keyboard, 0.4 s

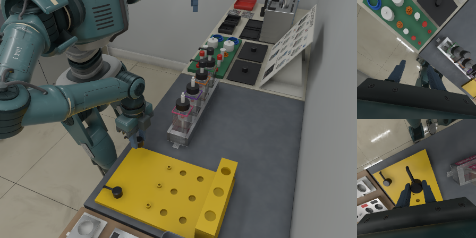R -125 607 557, 0 100 0, 55 0 83, 29. L 67 423 1172, 1 100 0, 9 0 -100, 56. Base. Camera 740, 0 68 73, 100 0 0

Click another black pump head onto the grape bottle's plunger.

R> d48 r67 w64 x8
